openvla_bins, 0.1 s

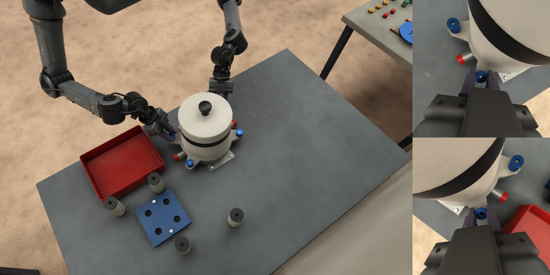R -139 -8 1054, 48 50 72, -21 86 -46, 26. L 57 -123 1116, -2 88 47, -100 -4 3, 26. Base. Camera 994, -1 -48 -88

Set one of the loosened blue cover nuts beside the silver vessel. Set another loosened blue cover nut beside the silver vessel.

128 127 127 128 128 128 1 128 127 127 128 128 128 1 128 128 128
